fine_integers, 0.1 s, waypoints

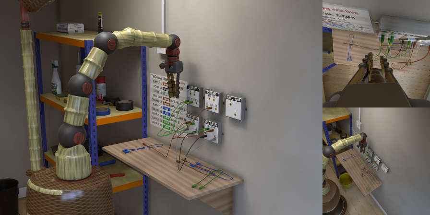R 641 -159 371, 6 -2 -100, -19 -98 1, 23. Base. Camera -1267 -1382 854, 80 55 -24, 57 -82 0
64066,-15934,37061,31132,-2910,914,2302,0,0,0

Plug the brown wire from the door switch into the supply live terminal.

65271,-10908,36236,31346,-222,712,3033,50,-106,-1
